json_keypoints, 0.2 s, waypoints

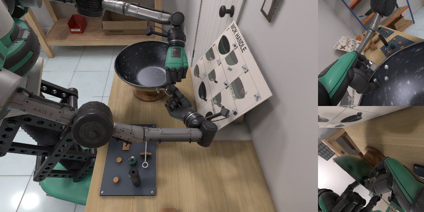R 528 -147 133, -25 87 43, 1 45 -90, 5, tips 16 33 125, 16 60 126, 7 45 70, -10 42 62, -21 40 56. L 518 -148 154, -10 -26 -96, 34 90 -28, 31, tips 17 -15 124, 16 -78 125, 6 -45 63, -10 -43 56, -22 -42 51. Base. Camera 341 -603 646, 17 60 -78, 96 -29 -1
{"right": {"points": [558.6, -251.5, 81.6, 528.2, -152.9, 144.2, 528.5, -141.8, 121.8], "thumb": [15.8, 32.8, 124.8], "index": [15.8, 60.0, 125.7], "middle": [6.6, 45.4, 69.6], "ring": [-9.8, 42.1, 61.9], "little": [-21.0, 40.4, 55.6]}, "left": {"points": [530.8, -116.9, 269.5, 527.0, -125.2, 147.1, 509.5, -171.3, 161.6], "thumb": [16.9, -14.9, 124.3], "index": [15.7, -77.9, 125.0], "middle": [6.1, -44.7, 62.7], "ring": [-10.0, -43.3, 55.7], "little": [-21.8, -41.7, 50.7]}, "base": [0.0, 0.0, 0.000]}

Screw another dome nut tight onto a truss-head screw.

{"right": {"points": [558.9, -251.9, 81.3, 528.5, -153.0, 143.2, 528.8, -142.5, 122.1], "thumb": [6.6, 34.8, 124.9], "index": [24.5, 57.8, 125.7], "middle": [6.6, 45.4, 68.8], "ring": [-9.8, 42.1, 62.1], "little": [-20.6, 40.4, 55.6]}, "left": {"points": [530.9, -117.4, 268.5, 524.8, -132.4, 148.2, 512.1, -165.3, 158.6], "thumb": [15.2, -34.9, 120.3], "index": [16.8, -64.6, 123.9], "middle": [6.1, -44.2, 63.5], "ring": [-10.1, -43.6, 55.5], "little": [-21.4, -41.7, 50.7]}, "base": [0.0, 0.2, 0.000]}
